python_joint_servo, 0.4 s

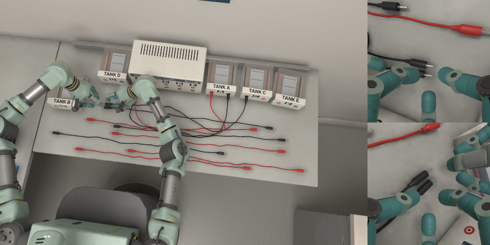R joints 65 4 -51 53 114 -94 26, 600 91 56, -9 69 -72, 80 48 36, 25, tips 0 -20 147, 19 11 147, -18 10 146. L joints 83 32 -85 70 134 -99 14, 579 166 63, -12 -33 -94, -63 75 -18, 25, tips 0 21 147, 17 -10 147, -18 -10 147. Torso joints 311. Base. Camera 239 -273 1242, 25 3 -97, 13 -99 0
right.servo_j([1.137, 0.069, -0.896, 0.929, 1.993, -1.641, 0.449])
right.gripper.move(0.025)
right.move_thumb(0.000, -0.020, 0.147)
right.move_index(0.019, 0.011, 0.147)
right.move_middle(-0.018, 0.010, 0.146)
left.servo_j([1.446, 0.565, -1.487, 1.217, 2.341, -1.736, 0.253])
left.gripper.move(0.025)
left.move_thumb(0.000, 0.021, 0.147)
left.move_index(0.017, -0.010, 0.147)
left.move_middle(-0.018, -0.010, 0.147)
torso.move(0.311)
base.move(0.000, 0.000, 0.000)

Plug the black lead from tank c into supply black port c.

right.servo_j([1.121, 0.064, -0.896, 0.926, 1.974, -1.615, 0.451])
right.move_index(0.018, 0.011, 0.147)
left.servo_j([1.438, 0.553, -1.492, 1.202, 2.338, -1.749, 0.234])
left.gripper.move(0.026)
left.move_thumb(0.000, 0.022, 0.147)
left.move_index(0.017, -0.010, 0.146)
left.move_middle(-0.019, -0.011, 0.147)
